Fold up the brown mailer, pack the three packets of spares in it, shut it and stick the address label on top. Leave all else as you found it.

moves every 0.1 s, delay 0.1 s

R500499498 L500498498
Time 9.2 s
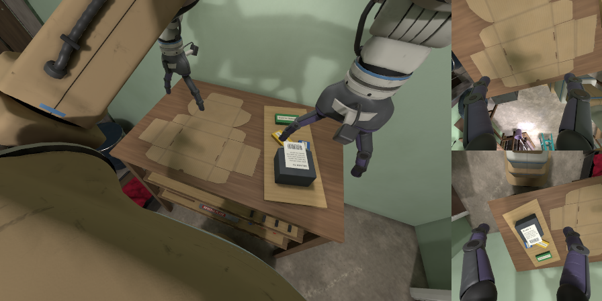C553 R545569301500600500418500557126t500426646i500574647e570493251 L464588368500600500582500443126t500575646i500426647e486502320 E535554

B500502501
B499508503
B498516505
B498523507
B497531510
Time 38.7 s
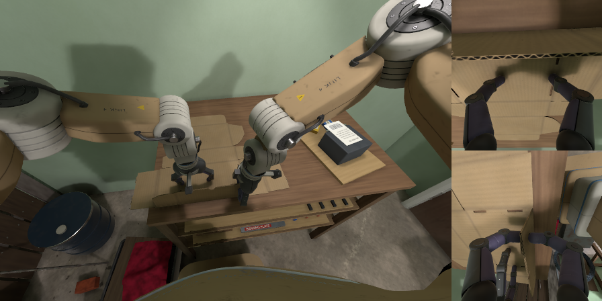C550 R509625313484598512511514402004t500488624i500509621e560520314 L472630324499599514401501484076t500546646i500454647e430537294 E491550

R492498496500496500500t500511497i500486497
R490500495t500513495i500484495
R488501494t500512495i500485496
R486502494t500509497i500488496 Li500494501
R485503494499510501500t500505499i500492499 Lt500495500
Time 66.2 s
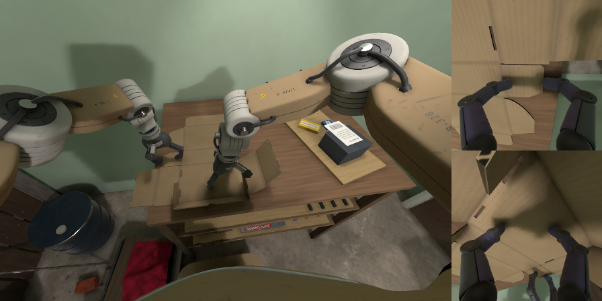C550 R494630328484598511440499420076t500453646i500546646e551533314 L445633347514599502402514486047t500533631i500470631e427541294 E491550

L505482499t500496499
L509479499t500495499
L513478500t500495498
L515480500t500494498
L504488498
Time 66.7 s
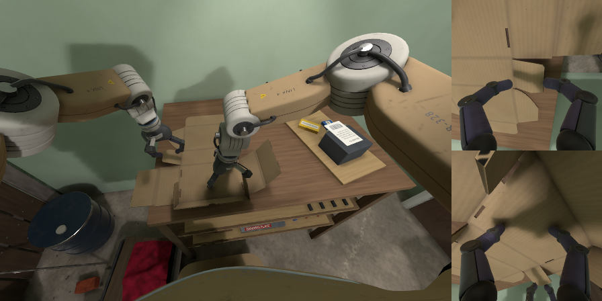C550 R494630328484598511440499420076t500453646i500546646e552533314 L448623348513599502402514486046t500533630i500470631e428535294 E491550

Ri500503502 L489500497t500494499
L481511497t500497500
L483518496t500501501
L492522497t500503501
L501522499
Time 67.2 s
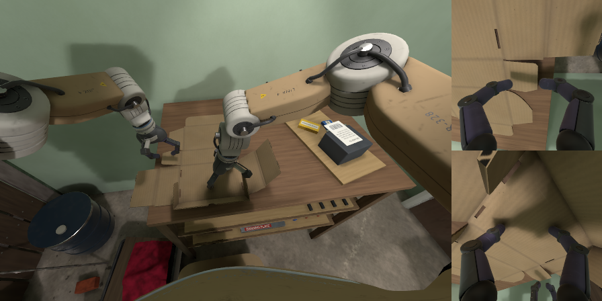C550 R494630328484598511440499420076t500454646i500546646e551533314 L442630347514599502402514486042t500529630i500470631e424539294 E491550

L509514500
L513505500
Rt500501500 L514500500
L514498500
L513489500501500500500
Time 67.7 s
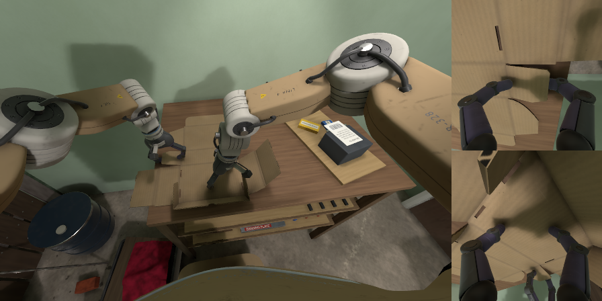C550 R494630328484598511440499420076t500454646i500546647e551533314 L448634348514599502402514487044t500530630i500470631e431543294 E491550

L511479500502500499500
L512476499505500497500
L515477499507500496500
L520481500510501495500
L526487501513501493500
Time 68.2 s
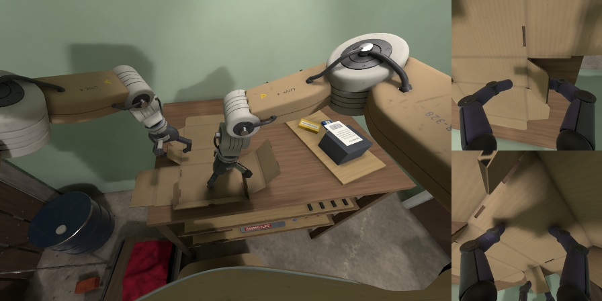C550 R494630328484598511440499420076t500453646i500546647e551533314 L455624349518598510403519488044t500531630i500470631e424536294 E491550

L530492502513502492500
L530498501512502492500e488505498
L529507502509501493500e499509500
L526514501504501496500e512514502
L521518501t500499500
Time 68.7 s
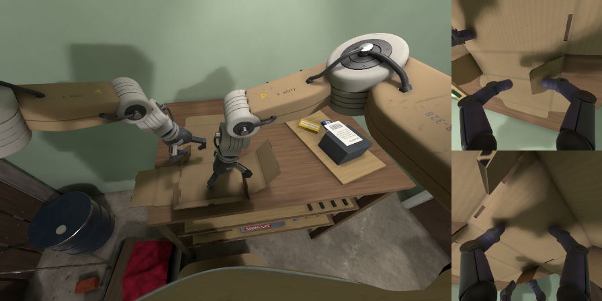C550 R494630328484598511440499420076t500453646i500546647e552533314 L471625351530591528405532496044t500531630i500470631e418538293 E491550

L514516501501500499500
L506510500t500499500
L501503499
hold
hold
L492488498t500488500i500511500
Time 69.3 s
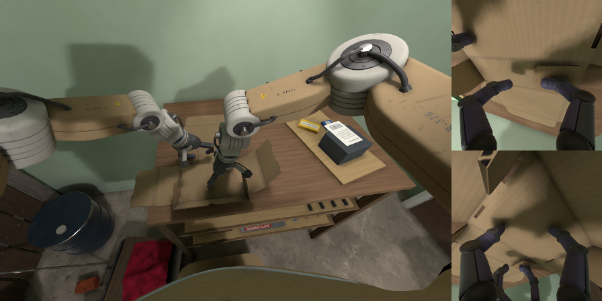C550 R494630328484598511440499420076t500453646i500546647e551533314 L475630351531591529406533496043t500530630i500470631e421542293 E491550

Rt500501501 L483478497500500501500t500487500i500512500
L477479497500499503500t500489500i500512500
L475487498500499504500t500494500i500505500
Ri500503501 L475495499501499505500i500505500
L477501500503498506500t500505499i500504498
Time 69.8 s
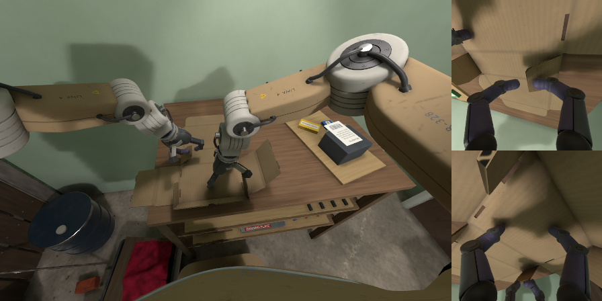C550 R494630328484598511440499420076t500453646i500546647e551533314 L465622351526592530404529495017t500516630i500482631e413535292 E491550

L477504501505498507500t500498496i500516492
L478504501505498507500t500489492i500525485
Rt500501500 L487502500t500483491i500525483
L495500500501499502500t500501503i500490506
Lt500502505i500487508
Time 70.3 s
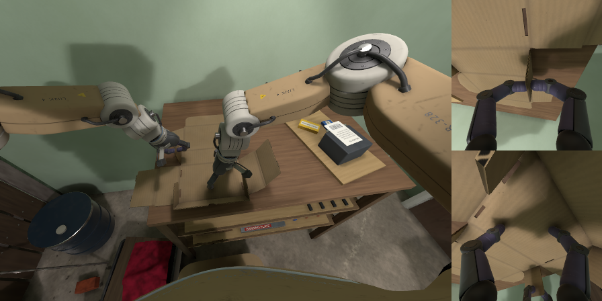C550 R494630328484598512440500420076t500453646i500546646e551533314 L455624351517592536402520494000t500513626i500496624e409535291 E491550

Li500485508
Li500492504
Ri500503502 Lt500500499i500499500
L502499499t500500499i500502499
Li500503499
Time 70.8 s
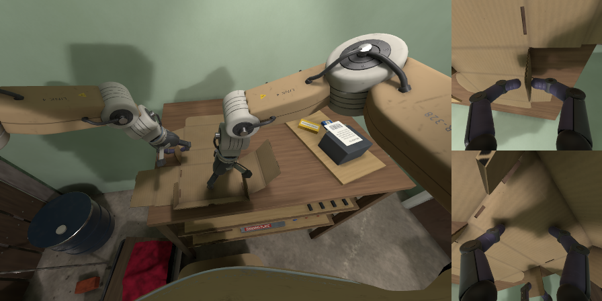C550 R494630328484598511440499420076t500454646i500546646e551533314 L455625351516592536402520494014t500515630i500484632e410535291 E491550

Li500502499
L501499499
hold
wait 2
Ri500503503 Lt500495500i500505500
hold
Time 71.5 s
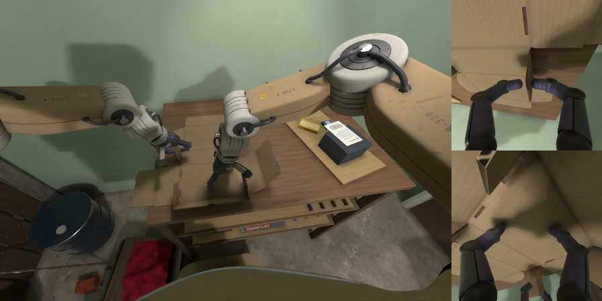C550 R494630328484598511440499420076t500453646i500546646e551533314 L455625351516592536402520494011t500514630i500487631e410535291 E491550

Li500505500
Lt500496500i500505500
Li500505500
Lt500501500i500502500
Lt500496496i500508494
Ri500504501 Lt500491492i500516488
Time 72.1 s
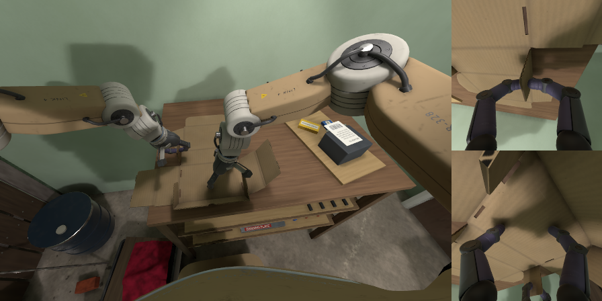C550 R494630328483598511440499420076t500453646i500546647e552533314 L455625351516592536402520494001t500510630i500492631e410535291 E491550

Lt500486490i500520484
hold
Rt500501501 L501497498t500486490i500520485
L502495495
L503493492
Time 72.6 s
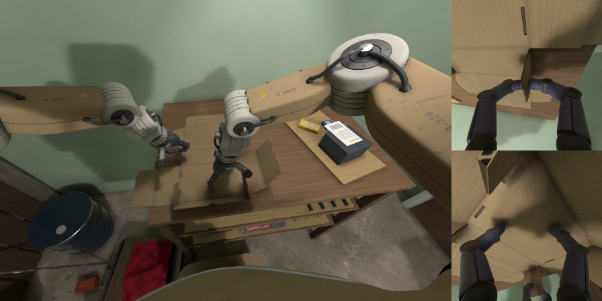C550 R494630328484598511440499420076t500453646i500546647e551533314 L455624351516592536402519493000t500509629i500494629e409535291 E491550

L503493489e497493498
L504493485
L504493482
R502510497 L504494480
L505497478
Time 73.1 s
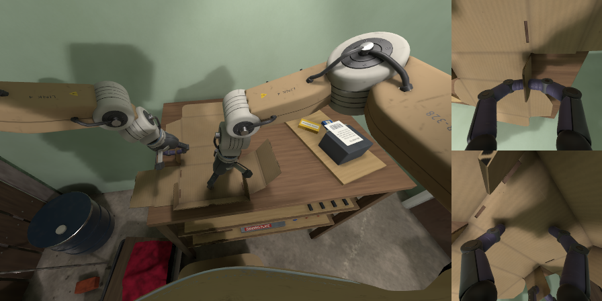C550 R494630328484598511441499419076t500454646i500547647e551532314 L455622345515592537402519493000t500509630i500494630e406531289 E491550

L505500477
L505503477
L505506478
L505509479
L504511481
